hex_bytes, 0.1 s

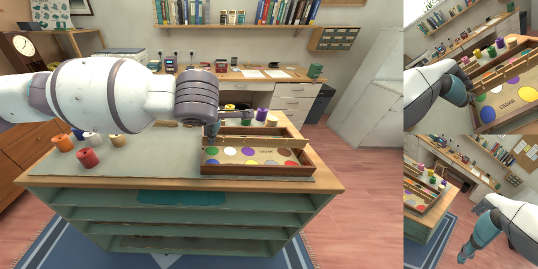R 579 94 209, 0 100 0, 7 0 100, 119, tips 21 -14 152, 30 130 154, 6 130 155. L 32 322 398, 7 99 12, -5 13 -99, 0, tips 22 -48 153, 30 -68 155, 6 -68 154. Base. Head 4 38. Camera 430, 0 61 79, 100 0 0

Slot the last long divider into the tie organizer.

80080080080080080000080080080080080080080080080080080581C800800800FFF800800800800800800800800800800800800800800
